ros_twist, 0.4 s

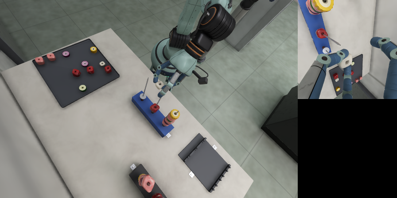R 486 -10 303, 50 -26 -82, 29 -85 45, 52, tips 0 -6 147, 50 29 147, -34 20 149. Base. Camera 773 -45 743, -44 0 -90, -32 93 16

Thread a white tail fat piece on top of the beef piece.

twist: {linear: {x: 0.040, y: 0.054, z: -0.020}, angular: {x: -0.01, y: 0.00, z: 0.02}}
gripper: {position: 0.037}
thumb: {thumb_x: 0.000, thumb_y: 0.000, thumb_z: 0.000}
index: {index_x: 0.000, index_y: 0.000, index_z: 0.000}
middle: {middle_x: 0.000, middle_y: 0.000, middle_z: 0.000}
cmd_vel: {linear: {x: 0.000, y: 0.000}, angular: {z: 0.000}}
